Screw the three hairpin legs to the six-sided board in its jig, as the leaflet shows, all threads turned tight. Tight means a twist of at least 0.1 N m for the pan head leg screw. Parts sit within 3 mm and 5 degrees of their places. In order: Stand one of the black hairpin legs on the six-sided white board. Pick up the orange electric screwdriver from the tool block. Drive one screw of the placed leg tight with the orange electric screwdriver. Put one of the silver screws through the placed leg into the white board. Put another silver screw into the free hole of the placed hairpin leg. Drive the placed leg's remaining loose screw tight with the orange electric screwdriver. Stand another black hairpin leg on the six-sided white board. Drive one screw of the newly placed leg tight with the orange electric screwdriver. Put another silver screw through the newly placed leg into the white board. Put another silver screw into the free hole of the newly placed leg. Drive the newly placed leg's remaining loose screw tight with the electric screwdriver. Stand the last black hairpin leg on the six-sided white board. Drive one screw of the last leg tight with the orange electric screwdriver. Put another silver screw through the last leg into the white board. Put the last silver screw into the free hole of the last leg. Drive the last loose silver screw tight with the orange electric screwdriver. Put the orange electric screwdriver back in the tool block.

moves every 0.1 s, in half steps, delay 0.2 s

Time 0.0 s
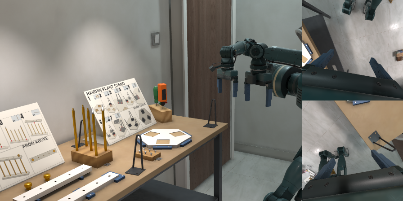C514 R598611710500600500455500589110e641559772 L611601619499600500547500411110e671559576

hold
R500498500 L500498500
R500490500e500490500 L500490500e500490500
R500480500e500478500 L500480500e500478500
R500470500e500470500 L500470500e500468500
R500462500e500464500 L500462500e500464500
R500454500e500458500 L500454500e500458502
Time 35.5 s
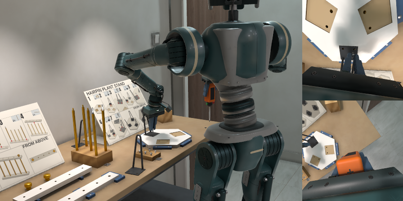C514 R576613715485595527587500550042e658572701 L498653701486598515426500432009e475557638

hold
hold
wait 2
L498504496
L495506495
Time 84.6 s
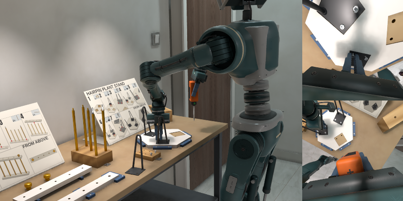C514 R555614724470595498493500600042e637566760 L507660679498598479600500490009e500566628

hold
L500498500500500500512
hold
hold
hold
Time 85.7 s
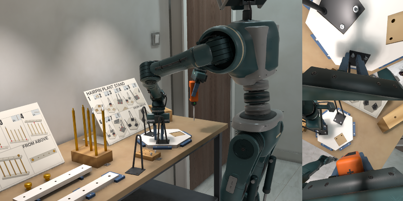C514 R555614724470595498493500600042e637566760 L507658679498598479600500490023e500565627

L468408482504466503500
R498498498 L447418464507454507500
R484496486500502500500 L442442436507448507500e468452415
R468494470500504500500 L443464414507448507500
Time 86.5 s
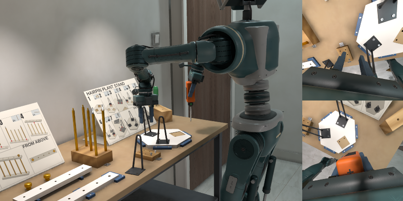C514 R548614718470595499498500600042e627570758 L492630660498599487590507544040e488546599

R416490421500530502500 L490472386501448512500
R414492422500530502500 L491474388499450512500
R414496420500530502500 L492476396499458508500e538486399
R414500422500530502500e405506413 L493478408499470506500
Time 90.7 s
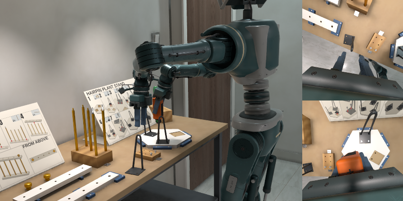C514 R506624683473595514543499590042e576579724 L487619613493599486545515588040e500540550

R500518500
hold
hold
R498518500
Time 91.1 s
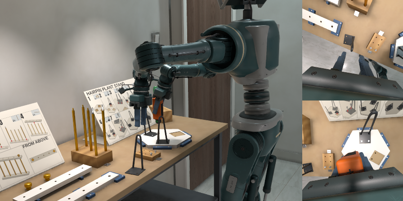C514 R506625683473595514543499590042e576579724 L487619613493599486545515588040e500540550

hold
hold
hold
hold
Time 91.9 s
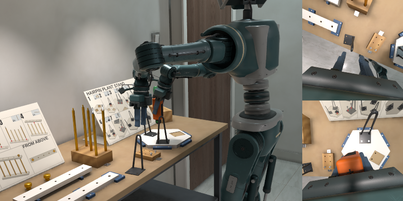C514 R506625683473595514543499590042e576579724 L487619613493599486545515588040e500540550

hold
hold
hold
hold
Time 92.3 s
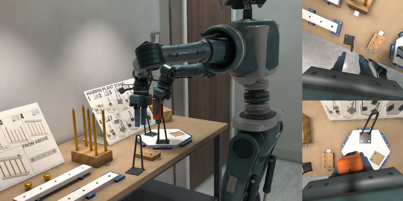C514 R506625683473595514541499591042e576579724 L487619613493599486545515588040e500540550

R500510500498494502500
R500502498498482500500
R500498498498484500500
R500492498
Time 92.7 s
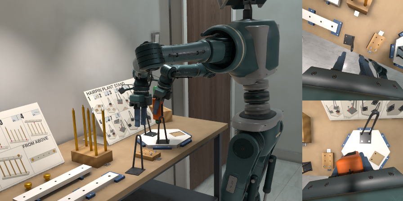C514 R506625683473595513540499592042e576579725 L487619613493599486545515588040e500540550

R500482498
R502474500e500498502
R516480500500502500500
R530490498500506500500
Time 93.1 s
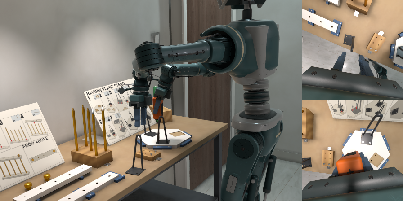C514 R506623682472595510533500594042e577578726 L487619613493599486545515588040e500540550

R538494497500510500500
R542498497500510500500
R534498498500508500500
R524498501500506500500
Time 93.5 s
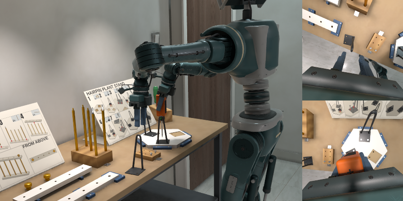C514 R512621682472595511537500593042e579579728 L487619613493599486545515588040e500540550

hold
R504500500500502500500
hold
hold
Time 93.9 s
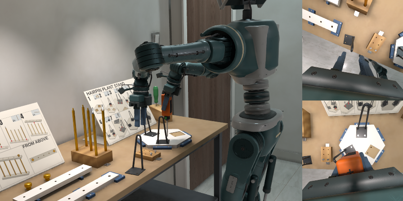C514 R517620682472595513541500591042e581580729 L487619613493599486545515588040e500540550

hold
R498506500
R496512498
R498510498
R500506498
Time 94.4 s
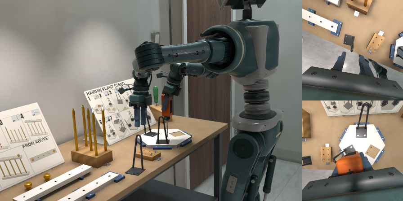C514 R517621682472595513541500591042e581581729 L487619613493599486545515588040e500540550

R500506500
R500508500
R500508500
R500512500
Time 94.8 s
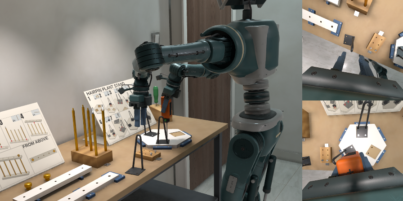C514 R516623682472595513541500591042e581581729 L487619613493599486545515588040e500540550

R498518500
R498520500
R500522502
R500522502 L498502500
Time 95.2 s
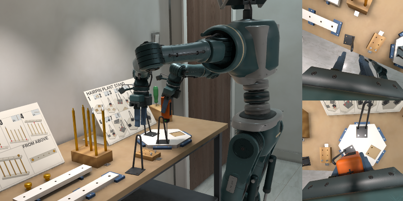C514 R516624682472595513541499591042e581581729 L487619613493599486545515588040e500540550

hold
hold
hold
R498522502
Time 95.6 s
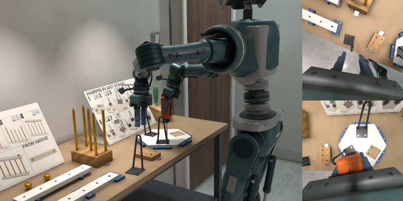C514 R516624682472595513541499591042e581581729 L487619613493599486545515588040e500540550

hold
R500522502
hold
R500522500
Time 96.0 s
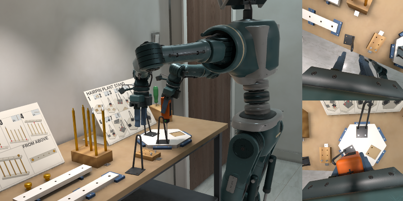C514 R516624682473595513541499591042e581581729 L487619613493599486545515588040e500540550

hold
R498522502
R498522502
hold
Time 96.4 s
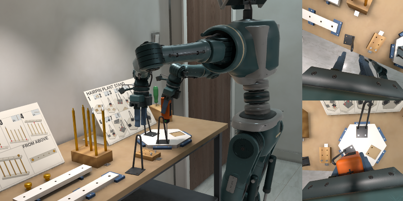C514 R516624682472595514541499591042e581581728 L487619613493599486545515588040e500540550

R500522502
hold
R500522502
hold
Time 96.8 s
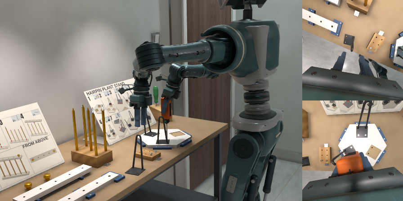C514 R516624682473595513541499591042e581581728 L487619613493599486545515588040e500540550

R498522502
hold
R500522502
hold
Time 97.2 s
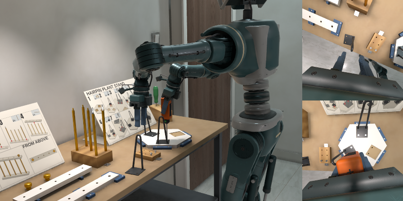C514 R516625682473595513541499591042e581582729 L487619613493599486545515588040e500540550

hold
hold
hold
hold
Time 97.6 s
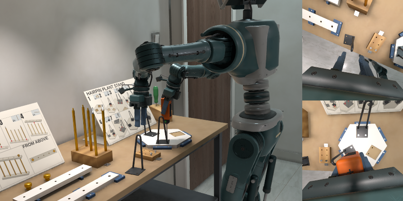C514 R516625682472595513540499591042e581582729 L487619613493599486545515588040e500540550

R500520502
hold
hold
hold
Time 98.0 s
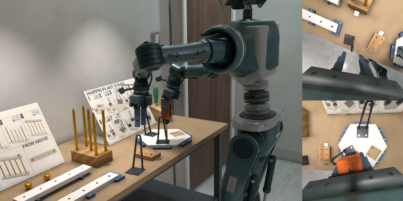C514 R516625682472595513539499592042e581581729 L487619613493599486545515588040e500540550

hold
R500512500498492500500 L486502504500504500500
R500504498498480500500e511502509 L476504505500506500500
R500498498498482500500 L482502504
R500492500 L494500503500502500500
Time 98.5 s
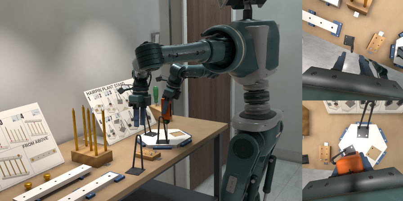C514 R516625682471595512535499594042e582581729 L485619613493599486546515587040e500540551

R502482500
R502474502
R502468514
R504464532
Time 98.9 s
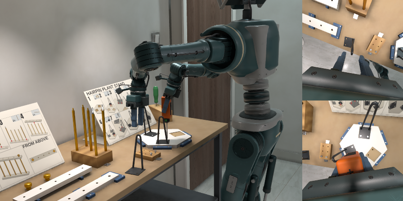C514 R517623681471595509530500596042e582581730 L484619614493599486548515587040e500539551

R509456557500502500500
R514450583
R516446599502502498500e543472555
R519446605502504498500
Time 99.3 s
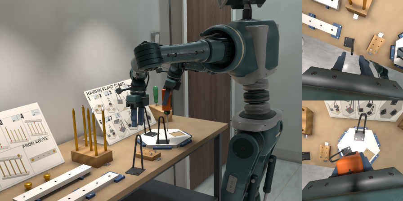C514 R518614691471595509530500595042e584577736 L484619614493599486548515587040e500539551

R519448609
R517448611500502500500
R517448609500504500500
R517448609
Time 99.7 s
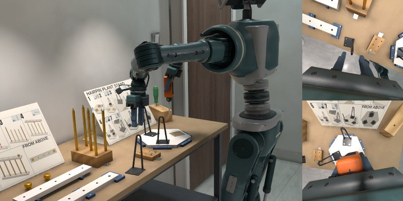C514 R522602714471595510532500595042e595570748 L484619614493599486548515587040e500540551

R517448609502502500500e548472529
R517450609502504500500
R518454599
R515456589
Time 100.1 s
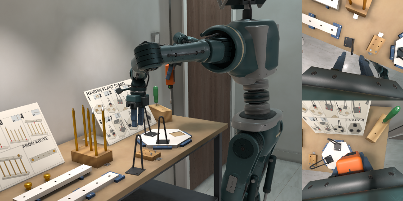C514 R526591738471595510534500594042e607562756 L484619614493599486548515587040e500539551

R510466567
R507478545
R505488522
hold
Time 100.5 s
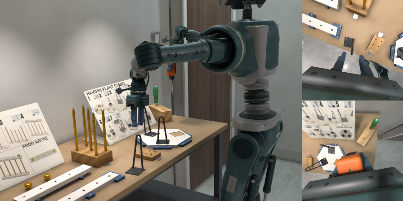C514 R529583755471595510535500594042e613557760 L484619614493599486548515587040e500539551

hold
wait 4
R500500498
hold
hold
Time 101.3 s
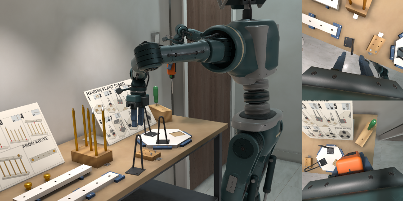C514 R529582757471595511535500594042e614556760 L484619614493599486548515587040e500539551

hold
L505524491498496500500
L509548487498492502488
L505556487
